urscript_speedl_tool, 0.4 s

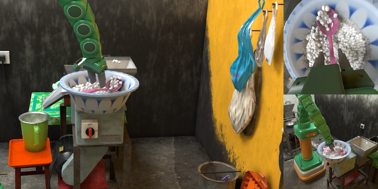R -158 586 1741, 12 92 36, 81 12 -58, 43. Camera 1398, 2 34 94, 100 -5 0

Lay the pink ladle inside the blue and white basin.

speedl(in_tool([0.005, -0.074, -0.180, 0.00, 0.00, 0.00]), a=5)
rq_move(93)
